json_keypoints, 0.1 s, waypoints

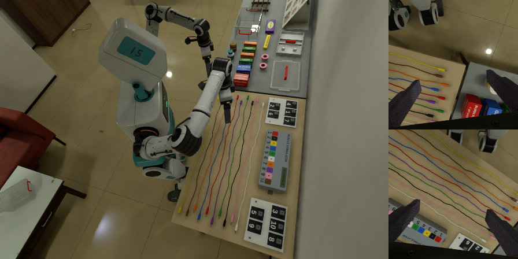R 428 -104 321, 0 0 -100, 0 100 0, 128. L 391 268 245, 0 0 -100, 0 100 0, 128. Base. Camera 359 -688 1129, -9 53 -85, 98 -11 -17
{"right": {"points": [428.0, -104.3, 440.7, 428.0, -177.9, 320.4, 428.2, -29.9, 320.9]}, "left": {"points": [391.5, 267.9, 364.7, 391.2, 342.1, 244.8, 391.3, 194.1, 244.6]}, "base": [0.0, 0.0, 0.000]}

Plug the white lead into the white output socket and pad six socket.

{"right": {"points": [427.8, -104.0, 440.8, 427.8, -177.8, 320.7, 428.0, -29.8, 320.9]}, "left": {"points": [390.3, 269.1, 364.3, 390.3, 343.1, 244.3, 390.5, 195.1, 244.3]}, "base": [0.0, 0.0, -0.168]}
